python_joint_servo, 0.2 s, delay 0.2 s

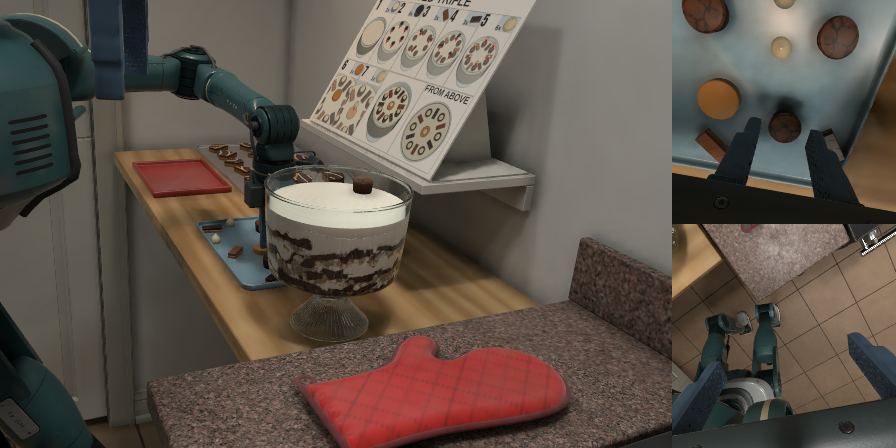R joints 159 61 -110 110 -43 116 -125, 280 -281 394, 0 1 -100, 0 -100 -1, 110. L joints 85 50 -94 112 -96 84 -98, 421 197 41, 0 0 -100, 34 -94 0, 41. Torso joints 398. Camera 391 -877 487, 12 93 -35, 99 -10 7
right.servo_j([2.767, 1.059, -1.917, 1.927, -0.756, 2.021, -2.180])
right.gripper.move(0.110)
left.servo_j([1.483, 0.867, -1.643, 1.950, -1.678, 1.460, -1.703])
left.gripper.move(0.041)
torso.move(0.398)

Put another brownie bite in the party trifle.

right.servo_j([2.766, 1.061, -1.918, 1.932, -0.758, 2.018, -2.179])
left.servo_j([1.460, 0.858, -1.683, 1.929, -1.706, 1.410, -1.708])
torso.move(0.400)
